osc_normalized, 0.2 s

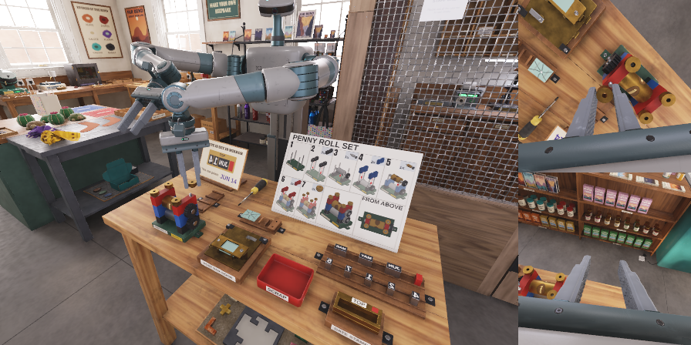R 754 -181 318, 81 7 -58, 10 -100 1, 48. L 731 47 172, 0 0 -100, 78 -63 -1, 27. Base. Camera 1173 557 538, -76 -46 -46, -51 86 -1

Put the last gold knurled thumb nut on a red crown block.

[0.000, 0.000, 0.000, 0.000, 0.000, 0.000, 0.25, 0.016, -0.046, -0.023, 0.000, 0.000, 0.000, 0.74, 0.000, 0.000, 0.000]
